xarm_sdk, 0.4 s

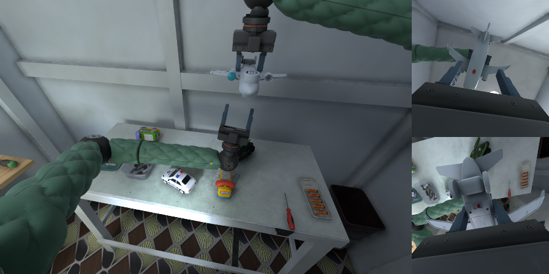R 695 -30 498, 0 -1 -100, 1 -100 1, 52. L 673 -16 385, 30 -9 95, 9 99 7, 76. Base. Head 9 39. Camera 149 14 684, 76 13 -64, 16 -99 0
right.set_servo_cartesian([694.8, -29.7, 498.1, 179.5, 0.1, 0.5])
right.set_gripper_position(398)
left.set_servo_cartesian([673.2, -16.5, 385.0, 4.2, 17.7, -4.1])
left.set_gripper_position(589)
base.move(0.0, 0.0, 0.0)
head.move(9.4, 39.0)

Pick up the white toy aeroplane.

right.set_servo_cartesian([694.8, -30.7, 498.4, 179.5, 0.2, 0.5])
right.set_gripper_position(320)
left.set_servo_cartesian([650.0, -29.7, 396.4, -0.1, 0.0, -0.1])
